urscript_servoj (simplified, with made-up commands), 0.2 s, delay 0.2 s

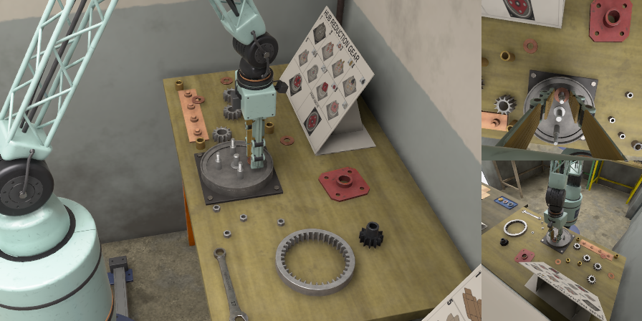R joints 73 29 125 0 26 17, 205 -576 862, 0 0 -100, -100 0 0, 41. Torso joints 29. Camera -1043 -289 1938, 74 -15 -65, -21 -98 -1
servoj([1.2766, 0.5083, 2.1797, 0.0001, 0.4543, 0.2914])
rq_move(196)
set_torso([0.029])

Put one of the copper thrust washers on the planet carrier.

servoj([1.2765, 0.5164, 2.1832, 0.0000, 0.4421, 0.2917])
rq_move(199)
